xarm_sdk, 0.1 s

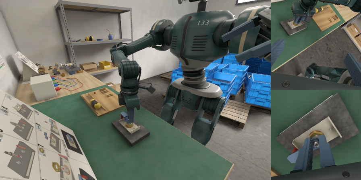R 476 -8 66, 1 -3 -100, 40 92 -2, 13. L 284 230 350, 34 -77 -55, -75 -57 34, 110. Base. Camera 716 337 388, -56 -72 -42, -78 63 -3
right.set_servo_cartesian([476.2, -8.4, 66.5, -178.7, 1.0, 156.7])
right.set_gripper_position(102)
left.set_servo_cartesian([283.8, 229.8, 349.9, 148.3, -49.9, -27.2])
left.set_gripper_position(850)
base.move(0.0, 0.0, 0.0)

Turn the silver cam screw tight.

right.set_servo_cartesian([475.6, -11.3, 65.5, -178.8, 0.4, 178.2])
left.set_servo_cartesian([283.8, 229.9, 349.9, 148.3, -49.9, -27.2])
base.move(-0.1, -0.1, 0.0)
